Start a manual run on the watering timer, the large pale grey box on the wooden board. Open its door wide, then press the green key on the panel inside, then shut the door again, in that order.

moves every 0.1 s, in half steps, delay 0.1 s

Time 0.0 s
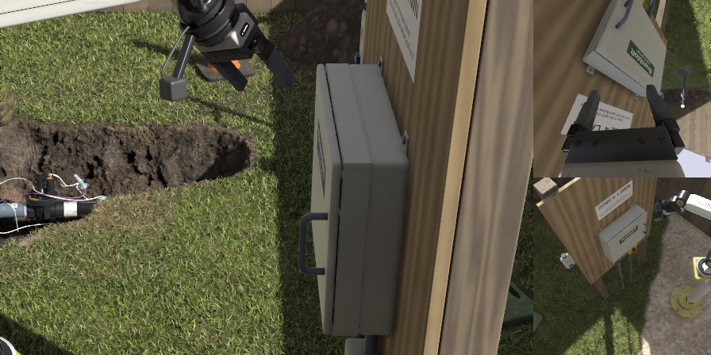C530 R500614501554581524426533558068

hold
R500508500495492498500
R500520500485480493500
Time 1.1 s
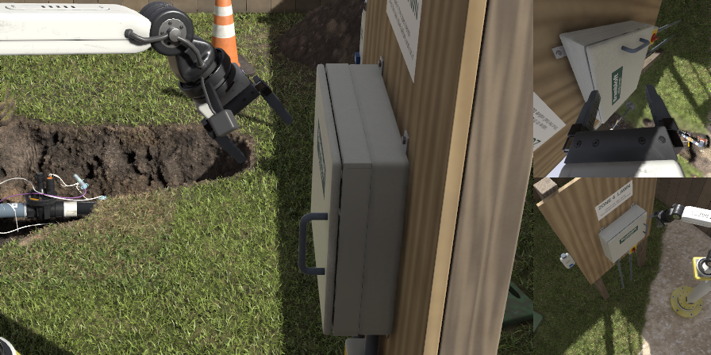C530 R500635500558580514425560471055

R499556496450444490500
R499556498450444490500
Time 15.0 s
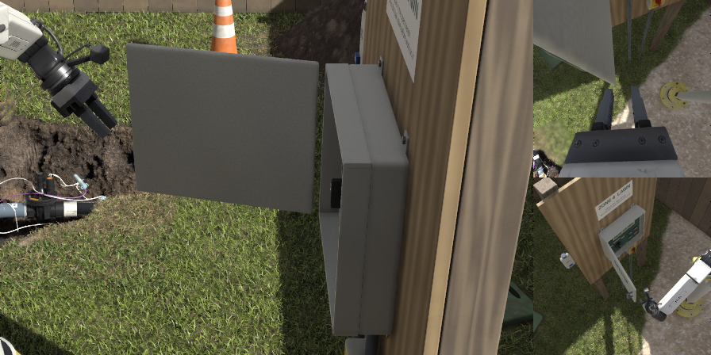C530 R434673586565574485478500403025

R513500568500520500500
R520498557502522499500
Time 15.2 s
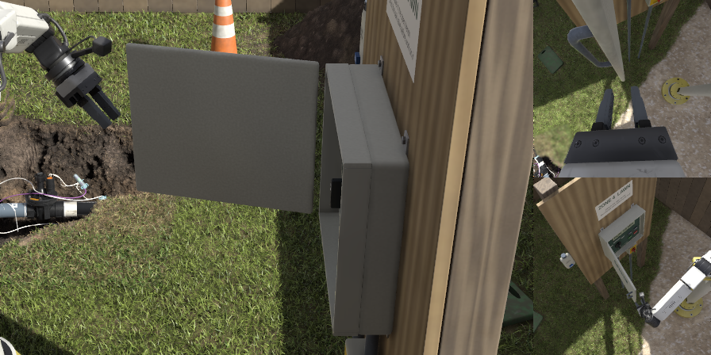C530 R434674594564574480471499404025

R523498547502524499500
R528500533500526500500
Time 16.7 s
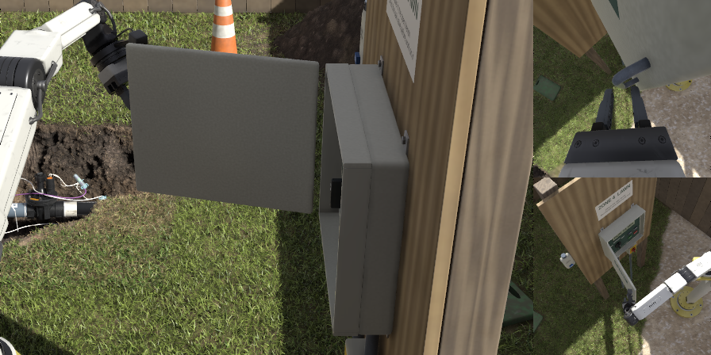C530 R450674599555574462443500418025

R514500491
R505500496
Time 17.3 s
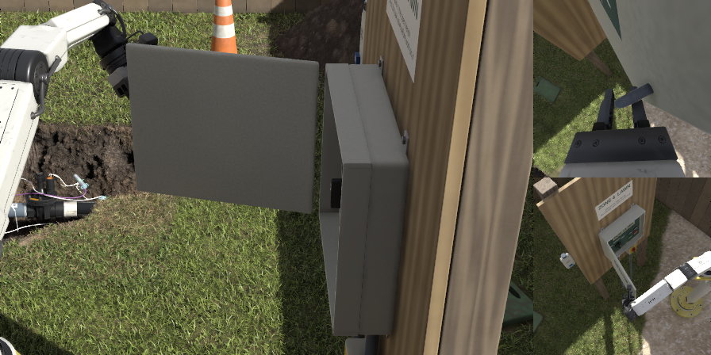C530 R453673597555574462443500418012

hold
hold
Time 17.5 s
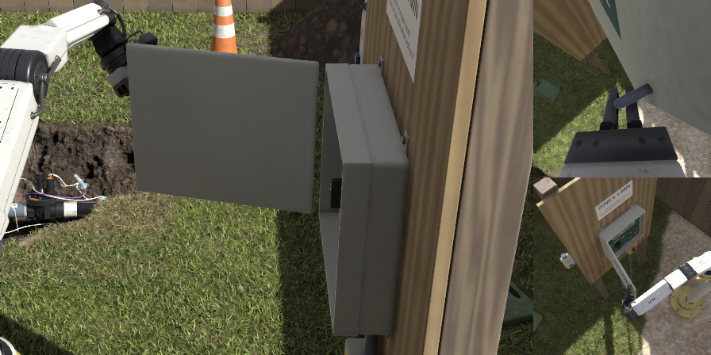C530 R453673597555574462443500418010

hold
R493500481498498501500
R486500460498496501500
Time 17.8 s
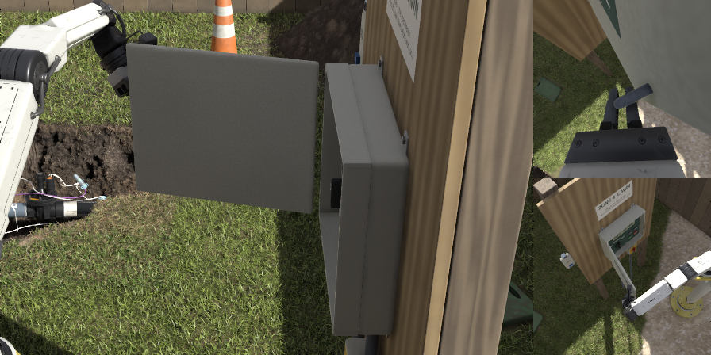C530 R453673597555574462443500418010

R484500442498494501500
R485500431499492503500
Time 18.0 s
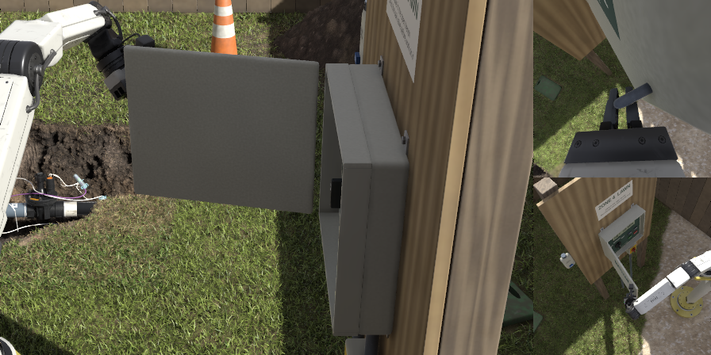C530 R451673591556575464446501416010

R486500422499492503500
R490500415498492501500
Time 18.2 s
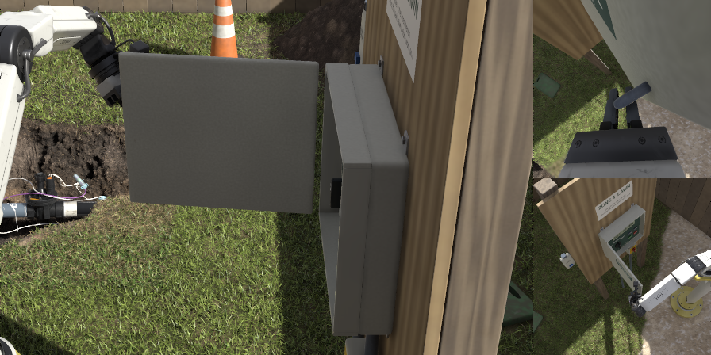C530 R450673586557575467448501414010

R495500406496490501500
R501500400498490501500
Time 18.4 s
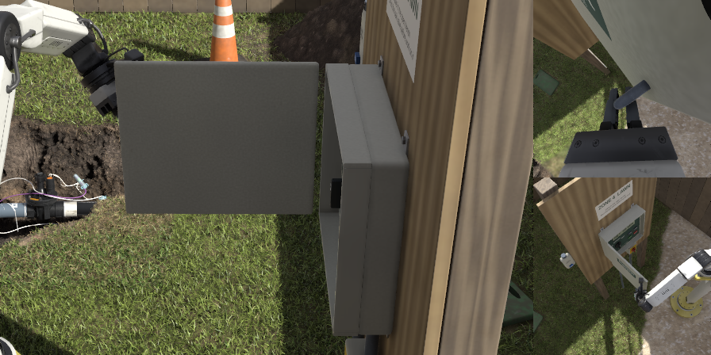C530 R449673577558575469452501412010

R509500397498490501500
R517500397498490501500
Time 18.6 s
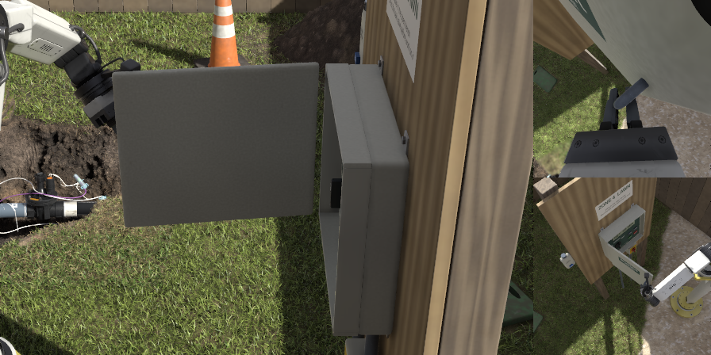C530 R449673564559576473457501410010

R524500399498488501500
R532500402498488501500
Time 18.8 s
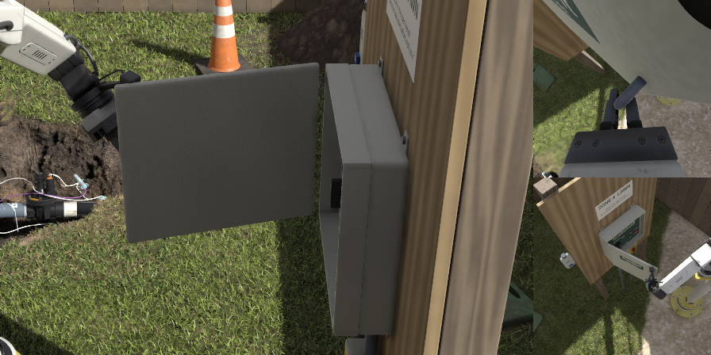C530 R451673553560576476462501408010

R537500405499488503500
R546498406499490503500
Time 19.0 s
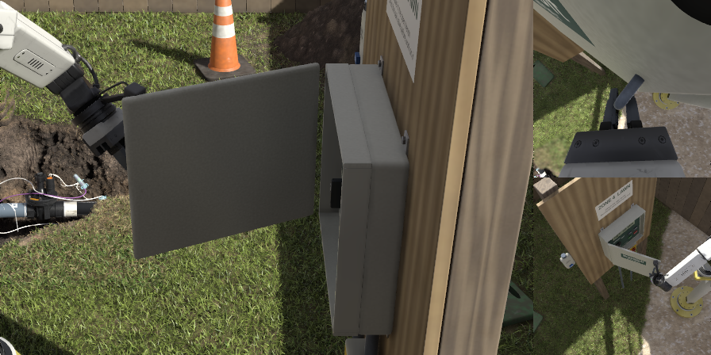C530 R454674545561576478466501406010

R552498410498490501500
R558498417498488501500
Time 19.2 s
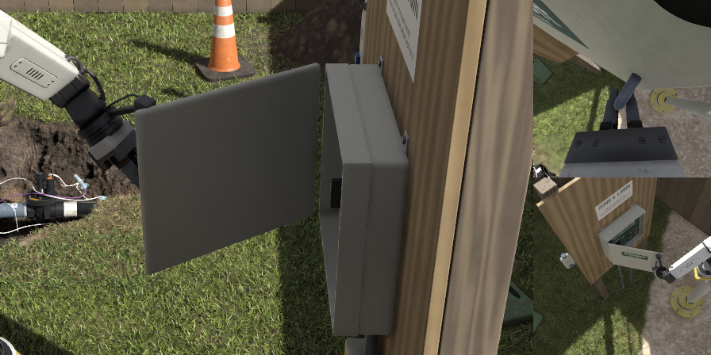C530 R459674535561577482470501404010

R566498420498488501500
R571498425498488501500
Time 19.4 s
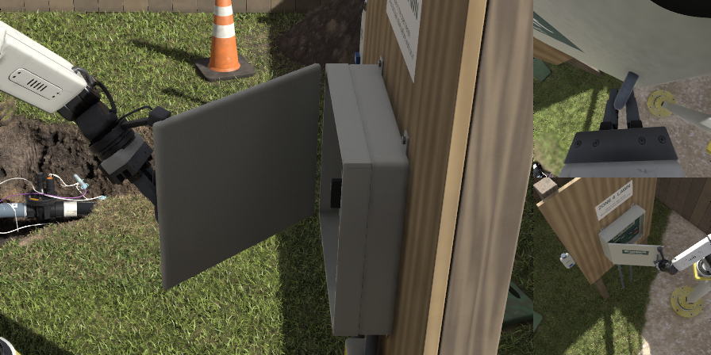C530 R465674526562577485475501403010

R575498430498490501500
R582498436498490501500
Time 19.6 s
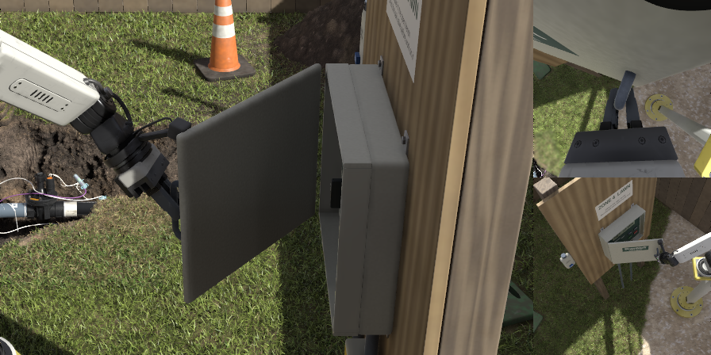C530 R473674518562577488481501402010

R585498441498488501500
R591498450498488501500
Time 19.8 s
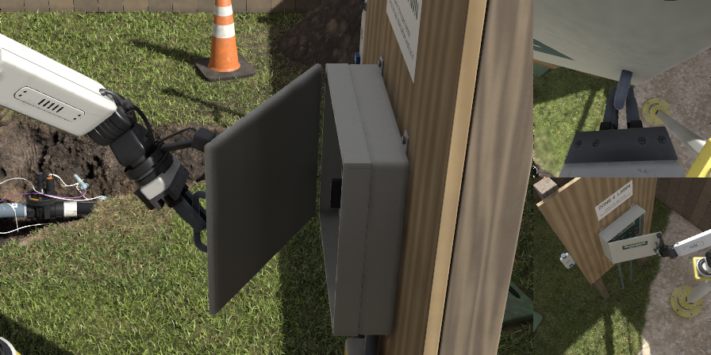C530 R481674511562578491485500401010

R594498455499490503500
R597498462499490503500
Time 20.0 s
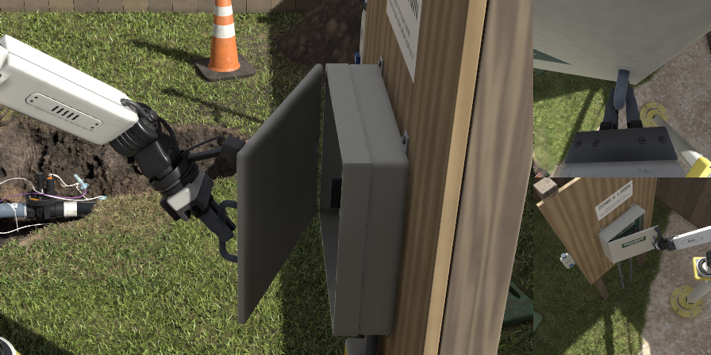C530 R491674505562578495491500400010

R595498469498490501500
R581498478500492500500
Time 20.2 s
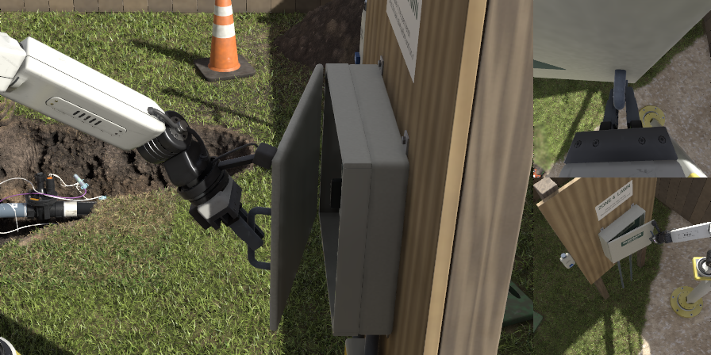C530 R501674501562579497496500400010

R563498487500494500500
R545498491500496500500
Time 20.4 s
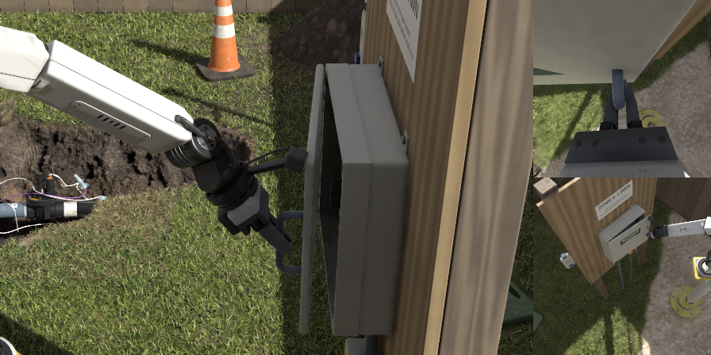C530 R510674499562579500500500400010

R530498494500496500500
R515498495
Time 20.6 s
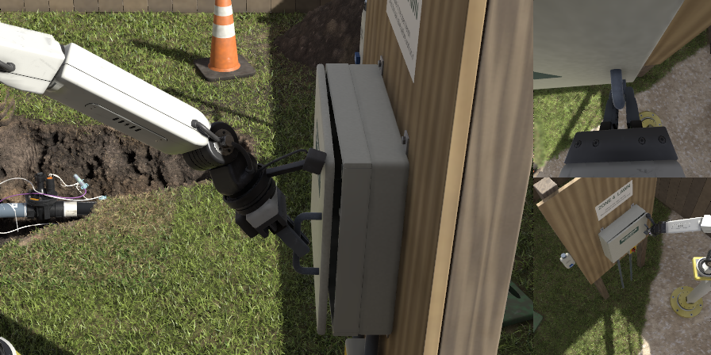C530 R515674498562579502503500400010

hold
hold
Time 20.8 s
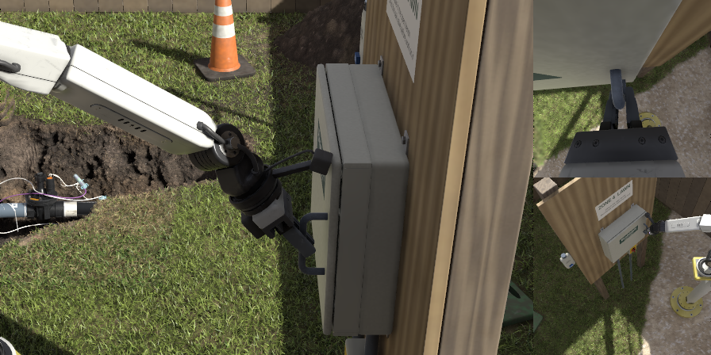C530 R516674498562579502504500400010

R507498495500502500526
hold
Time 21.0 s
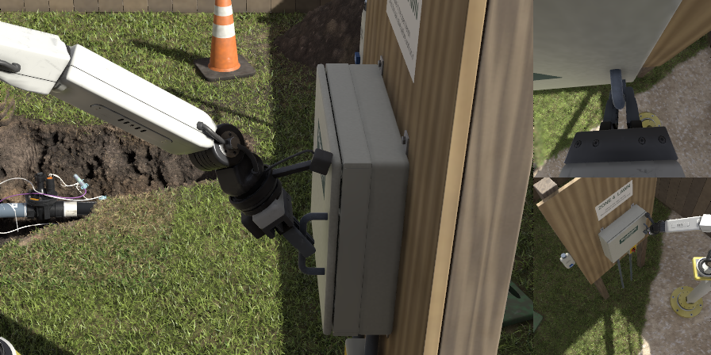C530 R516674498562579502504500400010

hold
hold
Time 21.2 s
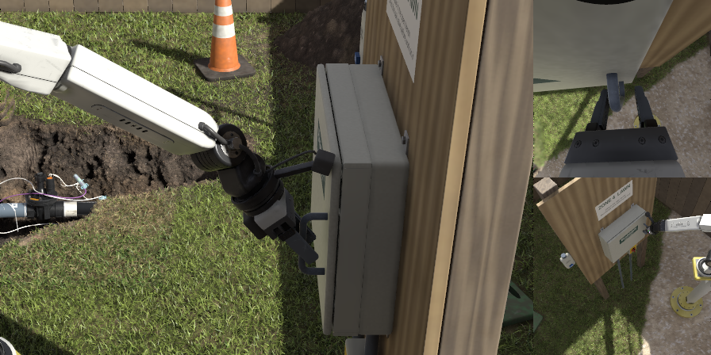C530 R516673497562579502503500400036

R497498503500500500532
R484492501
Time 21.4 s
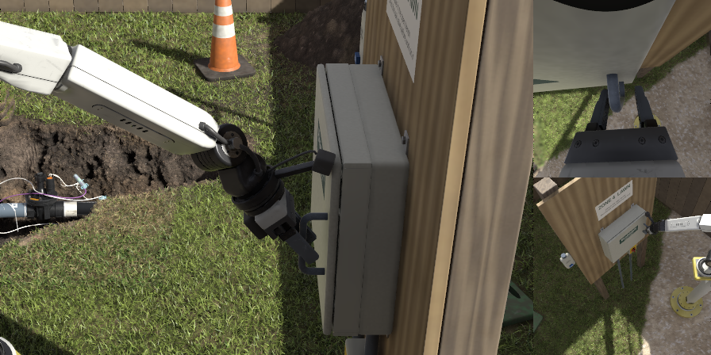C530 R516673498562579502503500400046

R466482499
R449472499
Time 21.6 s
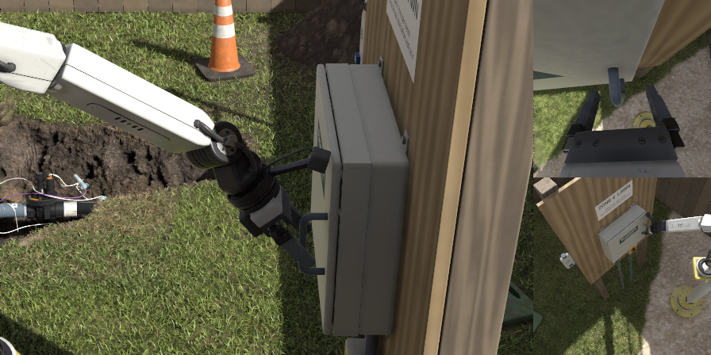C530 R514672498562579502503500400068

R436464499
R430462499
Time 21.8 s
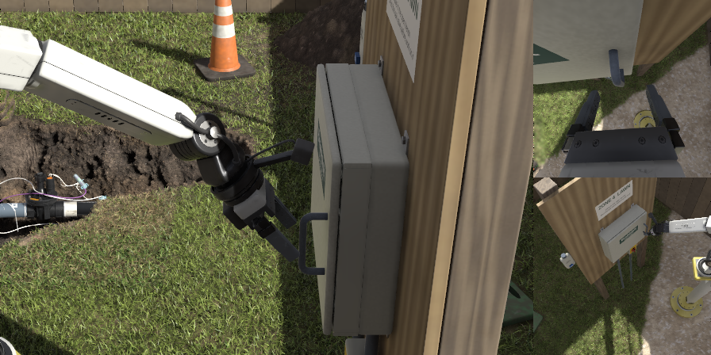C530 R508669497562579502503500400068

R434464498
R448472497
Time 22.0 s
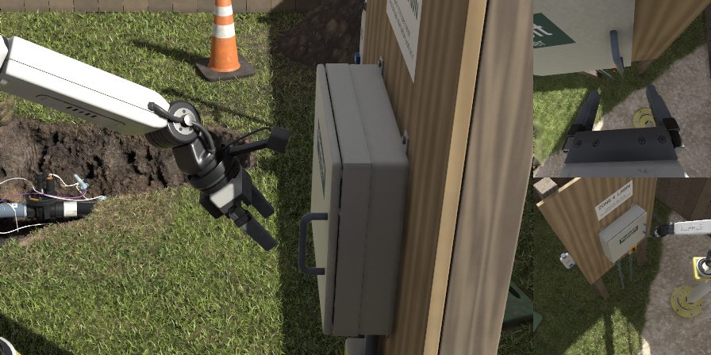C530 R499663497562578502503500400068

R463482498
R483490500
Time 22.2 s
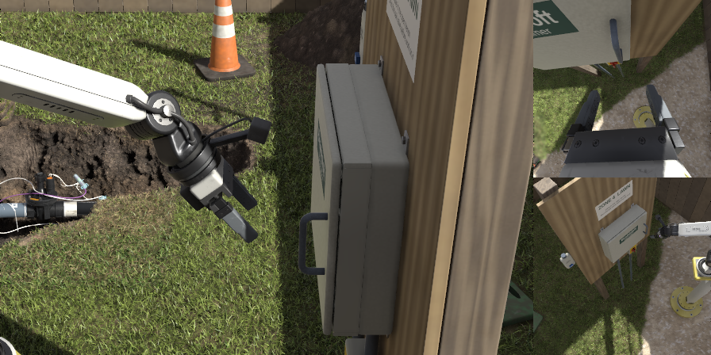C530 R495662497562579502503500400068

hold
hold
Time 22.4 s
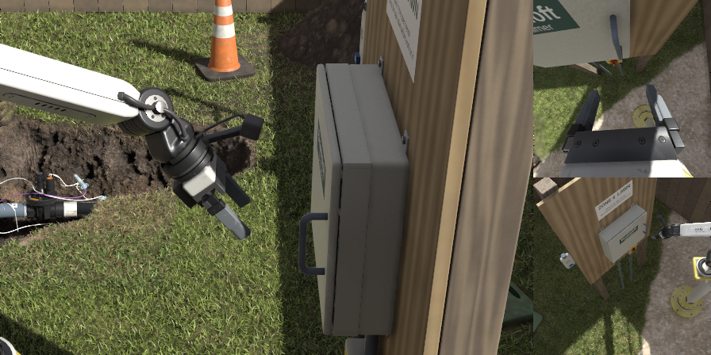C530 R494661497562579502503500400068

hold
R500500500
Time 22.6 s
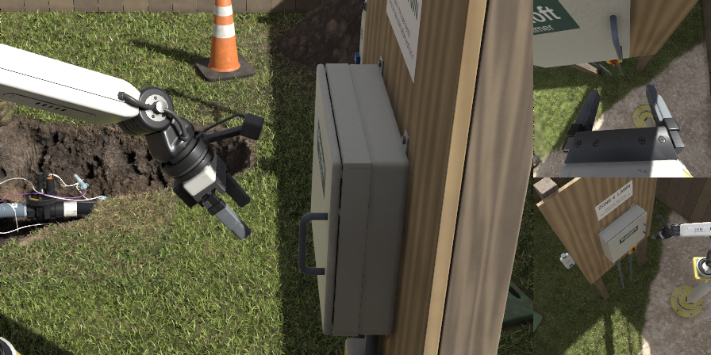C530 R494661497562579502503500400068

hold
hold
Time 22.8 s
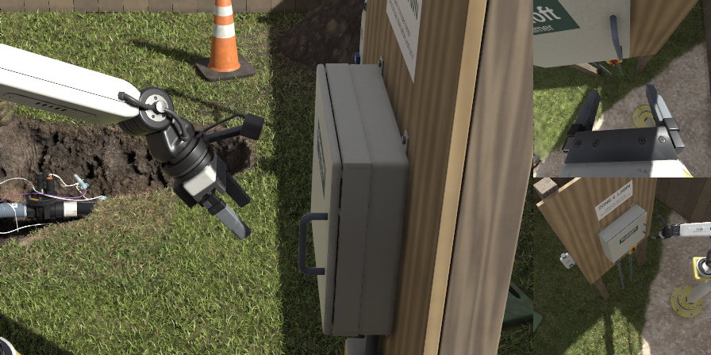C530 R494661497562579502503500400068

hold
hold
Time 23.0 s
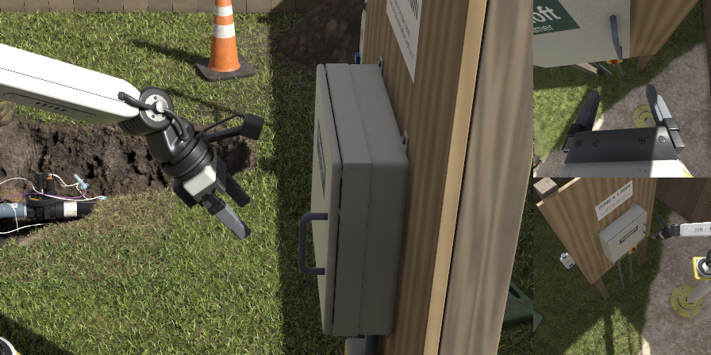C530 R494661497562579502503500400068

done
